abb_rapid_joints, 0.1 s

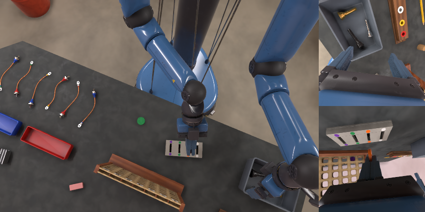R joints -47 1 97 -29 -56 38, 494 94 83, 74 21 -64, -27 96 -1, 5. L joints 15 14 104 2 -105 -143, 540 328 139, 23 3 -97, 76 -63 17, 94. Torso joints 738. Camera 525 -10 855, -20 -5 -98, -24 97 0
T_ROB_R: MoveAbsJ [-46.6,0.9,96.9,-28.7,-55.6,37.8], vmax, fine, tool0;
T_ROB_R: g_MoveTo 4.9;
T_ROB_L: MoveAbsJ [14.5,14.0,104.2,1.9,-104.7,-142.6], vmax, fine, tool0;
T_ROB_L: g_MoveTo 94.0;
Set_torso [738.1];

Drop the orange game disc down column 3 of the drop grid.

T_ROB_R: MoveAbsJ [-40.5,0.7,102.7,-15.0,-55.8,18.9], vmax, fine, tool0;
T_ROB_R: g_MoveTo 0.0;
T_ROB_L: MoveAbsJ [14.5,14.0,104.1,1.9,-104.6,-142.6], vmax, fine, tool0;
